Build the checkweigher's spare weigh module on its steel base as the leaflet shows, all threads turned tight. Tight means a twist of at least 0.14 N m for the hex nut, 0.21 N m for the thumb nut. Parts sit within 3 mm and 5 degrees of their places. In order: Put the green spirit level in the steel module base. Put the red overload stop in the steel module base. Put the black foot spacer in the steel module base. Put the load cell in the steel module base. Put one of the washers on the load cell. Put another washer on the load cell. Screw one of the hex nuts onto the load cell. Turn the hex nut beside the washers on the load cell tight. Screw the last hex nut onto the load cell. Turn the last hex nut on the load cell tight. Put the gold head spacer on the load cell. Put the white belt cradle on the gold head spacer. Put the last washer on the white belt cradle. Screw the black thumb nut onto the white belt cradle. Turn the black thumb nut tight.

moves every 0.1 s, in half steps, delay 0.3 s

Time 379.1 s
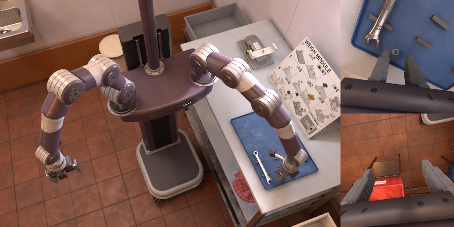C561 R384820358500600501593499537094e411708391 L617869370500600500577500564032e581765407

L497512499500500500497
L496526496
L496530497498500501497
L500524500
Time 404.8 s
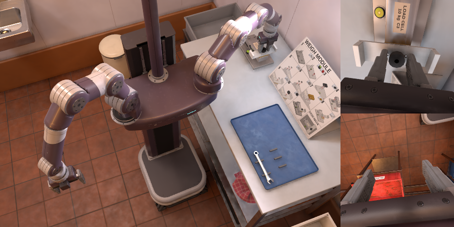C561 R389820347500600501593499537094e415708380 L618853548500600500590500543038e582752508

L499498498502394499500
L499498498501394502500
L499498498499394503500
L501500497500396500500
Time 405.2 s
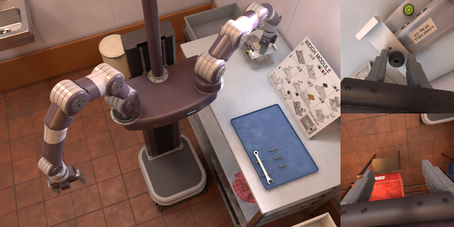C561 R389820347500600501593499537094e415708380 L618853548500600500535500594038e582751508

L499500498500396500500
L499498498501394502500
L499498498501394502500
L501498497500394500500
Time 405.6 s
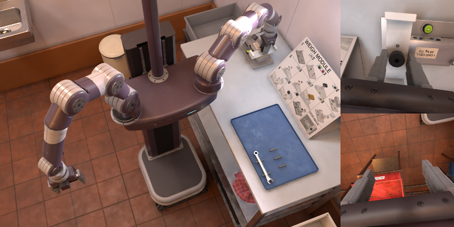C561 R389820347500600501593499537094e415708380 L618853548500600500460500592038e582752508

L499498498500394500500
L500498500501394502500
L499498498501394502500
L499498498502394499500
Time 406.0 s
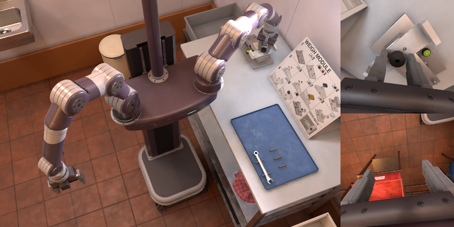C561 R389820347500600501593499537094e415708380 L618853548500600500407500538038e582752508

L499498498502396499500
L499498498501396502500
L501498497501394502500
L501498497500394500500
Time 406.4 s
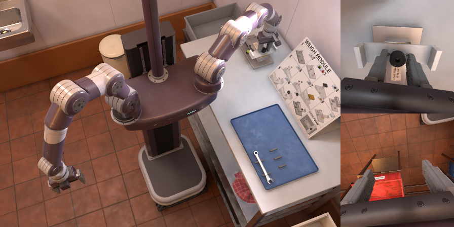C561 R389820347500600501593499537094e415708380 L618853548500600500407500463038e582752508

L499498498500394500500
L499498498501396502500
L500498500501396502500
L499498498503394501500
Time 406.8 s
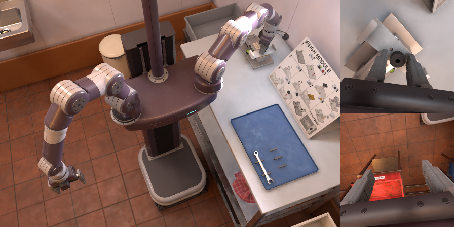C561 R389820347500600501593499537094e415708380 L618853548500600499459500409038e582752508

L499498498503394501500
L499498498500402500500
L499498498500438500500
L499498498500476500500
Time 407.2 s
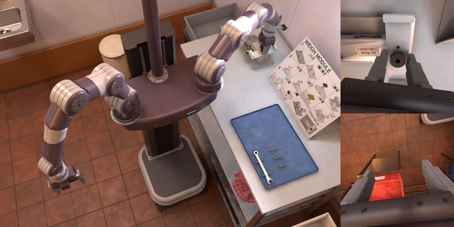C561 R389820347500600501593499537094e415708380 L618853548500600500534500406038e582752508

hold
L499500498500500500462
hold
L500498500
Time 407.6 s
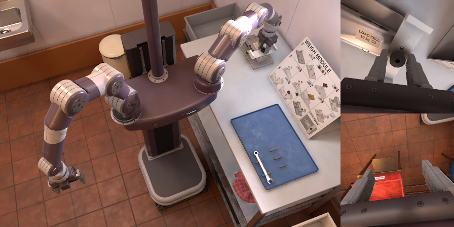C561 R389820347500600501593499537094e415708380 L618853548500600499559500419038e582752508

hold
L500498500502508499500
L500498500502542499500
L500498500500582500500
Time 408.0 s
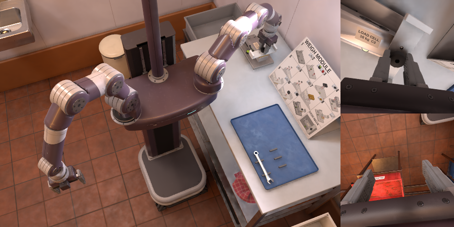C561 R388820347500600501593499537094e415708380 L618853548500600499559499419029e582752508

L500498500500602500500
L500498500499606498500
L500498500499606498500
L500498500499606498500
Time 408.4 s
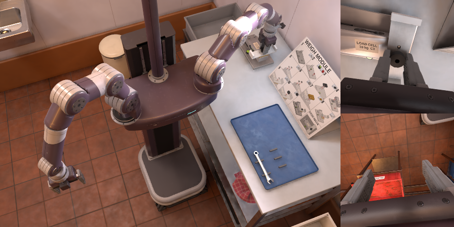C561 R389820347500600501593499537094e415708380 L618853548500600500514500401029e582752508

L500498500499604498500
L500498500499604498500
L500498500499606498500
L500498500497606499500
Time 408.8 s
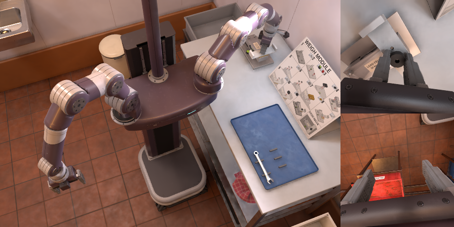C561 R389820347500600501593499537094e415708380 L618853548499600500441500419029e582752507

L500498500497606499500
L500498500497606499500
L500498500499606498500
L500498500499606498500
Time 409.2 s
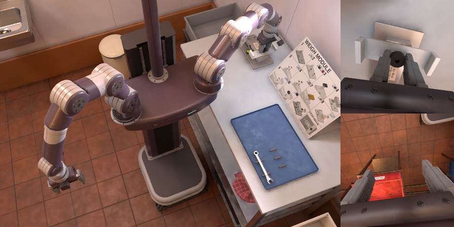C561 R388820347500600501593499537094e415708380 L618853548500600500402500483029e582752507

L500498500499606498500
L500498500499606498500
L500498500499606498500
L500498500497606499500
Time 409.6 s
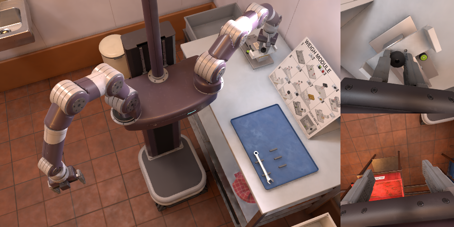C561 R389820347500600501593499537094e415708380 L618853548500600500417499556029e582752507

L500498500497606499500
L500498500497604499500
L500498500497606499500
L500498500496606497500
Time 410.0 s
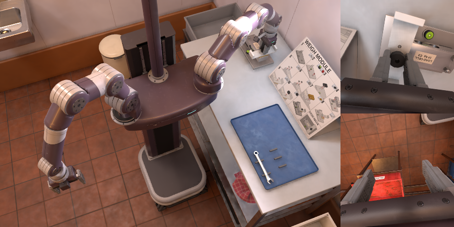C561 R388820347500600501593499537094e415708380 L618853548499600501480499598029e582752507

L500498500497606499500
L500498500497606499500
L500498500497606499500
L500498500497604499500
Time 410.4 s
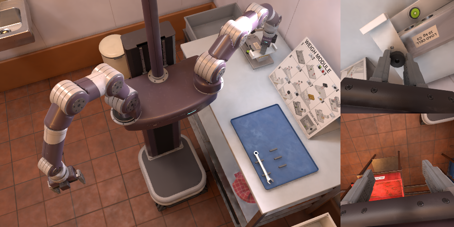C561 R388820347500600501593499537094e415708380 L618853548500600501553500585029e582752507

L500498500497604499500
L500498500500606500500
L500498500500606500500
L500498500499598498500
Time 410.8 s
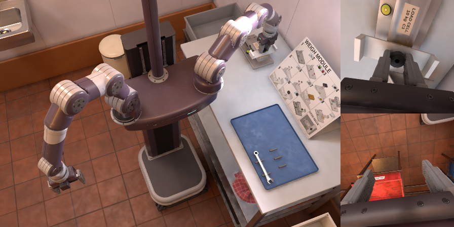C561 R388820347500600501593499537094e415708380 L618853548500600500597500524029e582752508

L500498500499564498500
hold
hold
hold
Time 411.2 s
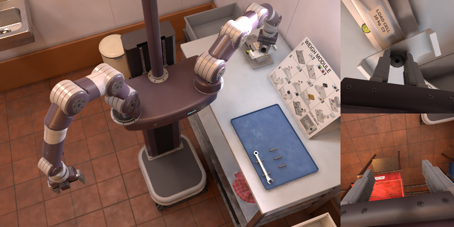C561 R389820347500600501593499537094e415708380 L618853548500600500592500461029e582752508

L500498500500500500510
L500498500500500500509
hold
hold
L498498496500476500500
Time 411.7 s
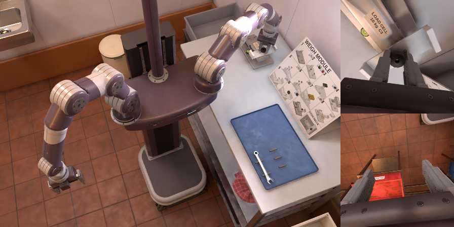C561 R389820347500600501593499537094e415708380 L618853548499600500591501458039e582752508

L498498496500436500500
L499498498500406500500
L499500498500396500500
L499500498501394502500
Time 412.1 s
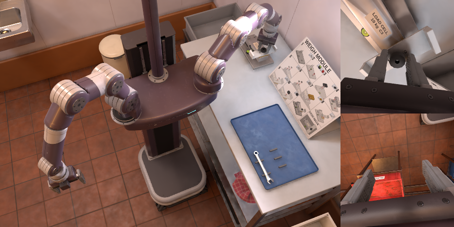C561 R389820347500600501593499537094e415708380 L618853548500600500595500470038e582752508

L499498498501394502500
L501498497501394502500
L501498497501394502500
L499498498501394502500
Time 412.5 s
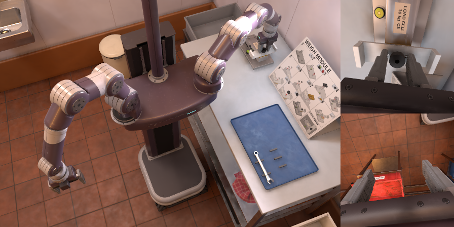C561 R388820347500600501593499537094e415708380 L618853548500600500590500543038e582752508

L499498498500394500500
L499498498500394500500
L499498498501396502500
L499498498501396502500
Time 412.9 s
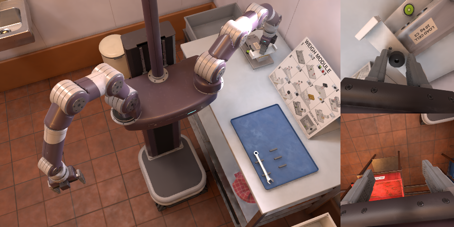C561 R389820347500600501593499537094e415708380 L618853548500600500535500594038e582752508

L499498498501394502500
L499498498501394502500
L501498497500394500500
L501498497502394499500
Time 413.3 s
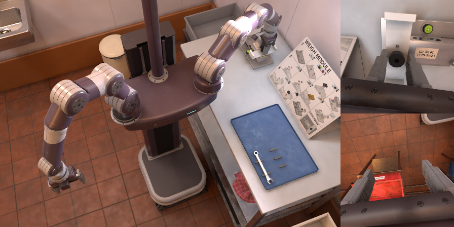C561 R389820347500600501593499537094e415708380 L618853548500600500460500592038e582752508

L499498498501394502500
L499498498501394502500
L499498498500396500500
L499498498502396499500
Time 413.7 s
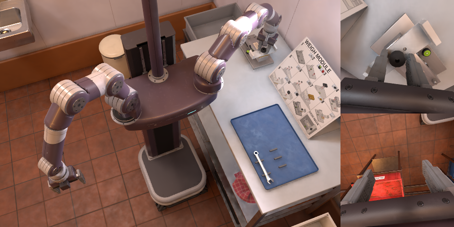C561 R389820347500600501593499537094e415708380 L618853548500600500407500538038e582752508

L499498498501394502500
L499498498501394502500
L500500500500394500500
L500498500502394499500
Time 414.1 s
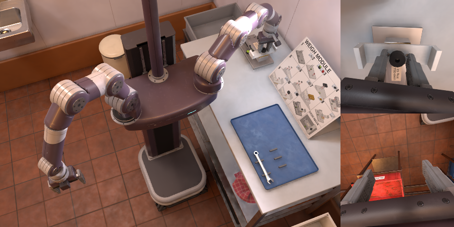C561 R389820347500600501593499537094e415708380 L618853548500600500407500463038e582752508

L499498498503394501500
L501498497501396502500
L501498497500396500500
L499498498500394500500
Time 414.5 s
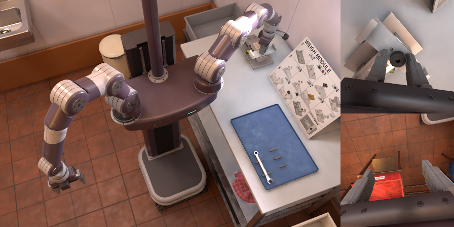C561 R389820347500600501593499537094e415708380 L618853548500600500459500409038e582752508

L499498498501394502500
L499498498501418502500
L499498498502458499500
hold
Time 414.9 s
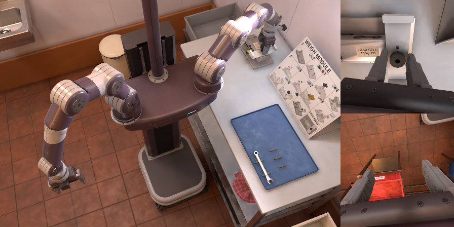C561 R389820347500600501593499537094e415708380 L618853548500600499534499406038e582752508

L499498498500500500500
L499498498500502500462
hold
hold
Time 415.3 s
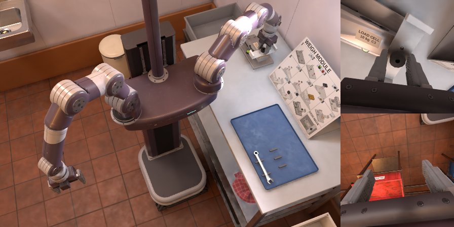C561 R389820347500600501593499537094e415708380 L618853548500600500559500419038e582752508

L500498500
L500498500500522500500
L500498500500564500500
L500498500500594500500
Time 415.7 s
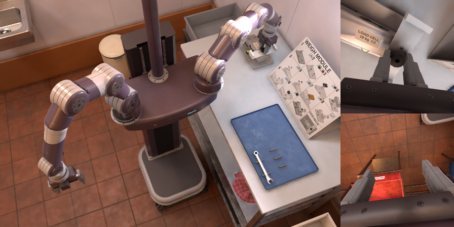C561 R389820347500600501593499537094e415708380 L618853548500600500558500419028e582752508

L500498500500604500500
L500498500500606500500
L500498500499606498500
L500498500499606498500
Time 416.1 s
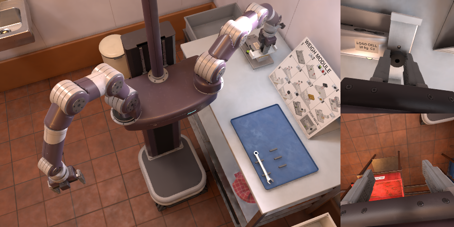C561 R389820347500600501593499537094e415708380 L618853548500600500505500400028e582752508

L500498500499606498500
L500498500499606498500
L500498500499606498500
L500498500499606498500
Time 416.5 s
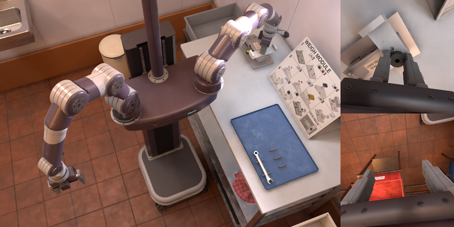C561 R389820347500600501593499537094e415708380 L618853548500600500441500419028e582752508

L500498500499606498500
L500498500499606498500
L500498500499606498500
L500498500499606498500
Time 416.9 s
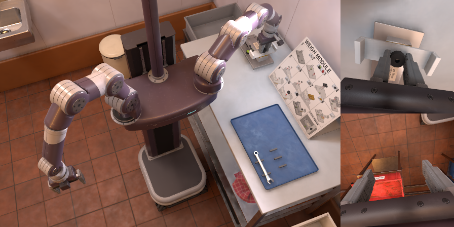C561 R389820347500600501593499537094e415708380 L618853548500600500401500483028e582752508

L500498500499604498500
L500498500499604498500
L500498500499606498500
L500500500497606499500
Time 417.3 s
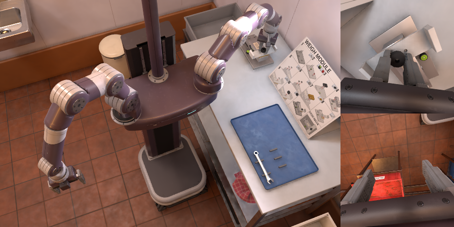C561 R389820347500600501593499537094e415708380 L618853548499600500417499556028e582752507

L500500500497606499500
L500498500497606499500
L500498500497606499500
L500498500497606499500
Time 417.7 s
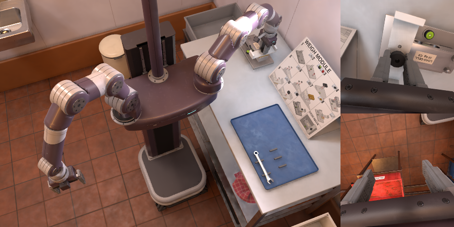C561 R388820347500600501593499537094e415708380 L618853548500600501479499598028e582752507

L500498500497606499500
L500498500497606499500
L500498500500606500500
L500498500500606500500
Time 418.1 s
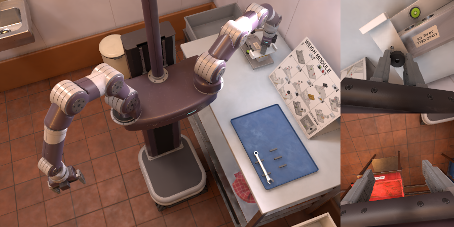C561 R388820347500600501593499537094e415708380 L618853548500600500553500585028e582752508

L500498500500606500500
L500498500499604498500
L500498500499606498500
L500498500499582498500
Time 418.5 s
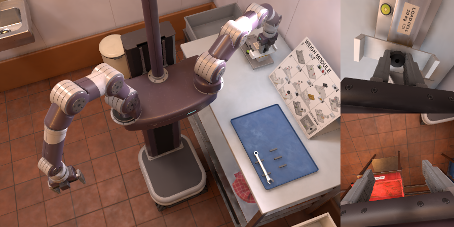C561 R389820347500600501593499537094e415708380 L618853548500600500597500524028e582752508

L500498500499542498500
hold
hold
hold
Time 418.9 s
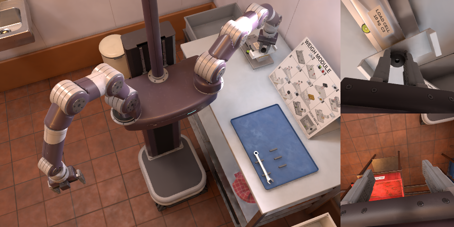C561 R389820347500600501593499537094e415708380 L618853548499600500592501461028e582752508

L500498500499500498510
hold
hold
hold
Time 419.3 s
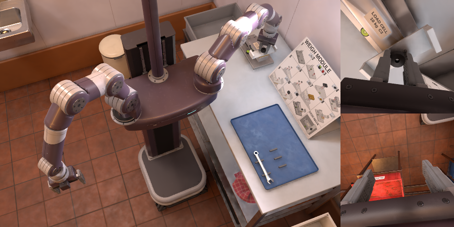C561 R389820347500600501593499537094e415708380 L618853548499600500591501459033e582752508

L498500496500476500500
L498498496500436500500
L499498498501406502500
L500498500501396502500
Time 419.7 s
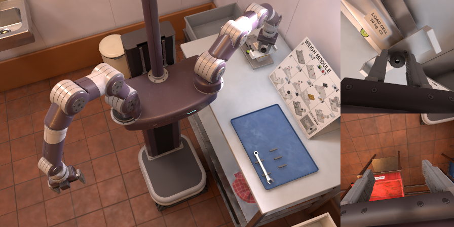C561 R389820347500600501593499537094e415708380 L618853548500600500593500464038e582752508

L501500497501394502500
L499498498503394501500
L499498498501394502500
L499498498500394500500
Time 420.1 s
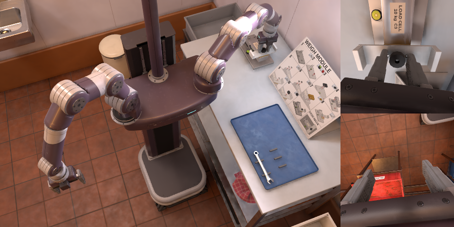C561 R389820347500600501593499537094e415708380 L618853548500600500594500534038e582752508

L499498498500394500500
L499498498501396502500
L499498498501396502500
L501498497501394502500
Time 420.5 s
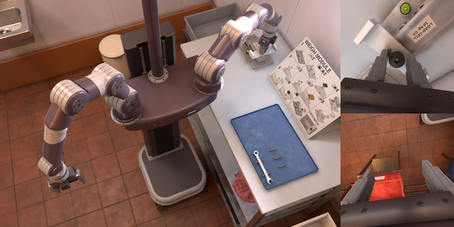C561 R389820347500600501593499537094e415708380 L618853548500600500543500590038e582752508

L501498497500394500500
L499498498500394500500
L499498498501394502500
L499498498501394502500
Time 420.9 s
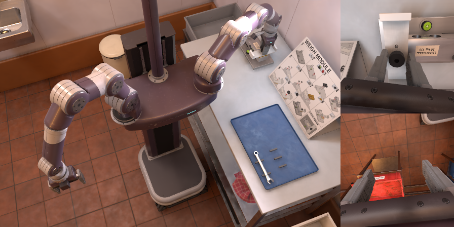C561 R389820347500600501593499537094e415708380 L618853548500600500460500592038e582752508

L499498498501394502500
L499498498500396500500
L499498498502396499500
L499498498503394501500
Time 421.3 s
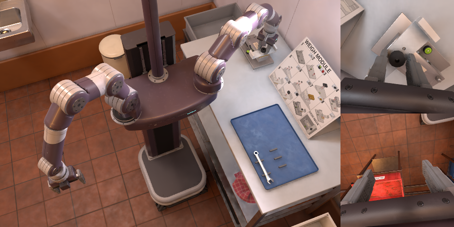C561 R389820347500600501593499537094e415708380 L618853548500600500411500546038e582752508

L499498498501394502500
L499500498500394500500
L499500498500394500500
L501498497500394500500
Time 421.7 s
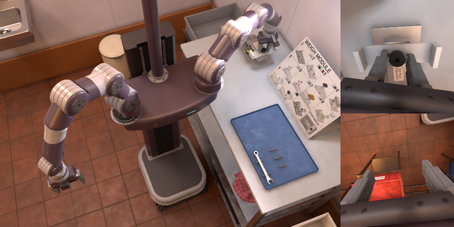C561 R388820347500600501593499537094e415708380 L618853548500600500404500472038e582752508

L502498499501396502500
L500498500501396502500
L499498498503394501500
L499498498503394501500
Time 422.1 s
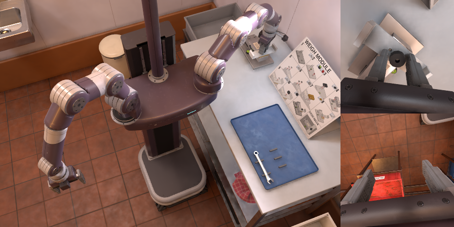C561 R388820347500600501593499537094e415708380 L618853548500600500450499413038e582752508

L499498498500394500500
L499498498500394500500
L499498498501418502500
L499498498501458502500
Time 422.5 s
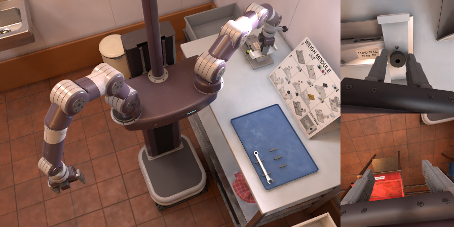C561 R389820347500600501593499537094e415708380 L618853548500600500525500403038e582752508

hold
hold
L501498497502502499462
hold
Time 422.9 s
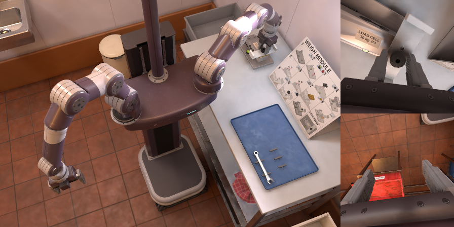C561 R389820347500600501593499537094e415708380 L618853548500600500559500419038e582752508

hold
hold
L499498498500524500500
L499498498500564500500
L499498498499594498500
